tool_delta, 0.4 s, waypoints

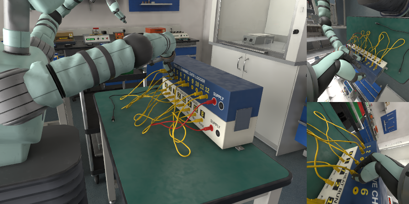R 83 298 988, 34 94 6, -8 -3 100, 1, tips 10 29 104, 14 48 105, 5 38 52. L -137 56 1101, 51 71 49, -32 -37 87, 8, tips 13 -25 105, 13 -54 105, 5 -36 63. Base. Camera 458, 0 39 92, 100 1 0

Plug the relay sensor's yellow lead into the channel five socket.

R502500500500499500504t500497500i499503500m500500500 L499500501500500500501t500499500i499501500m500500500 B500500500
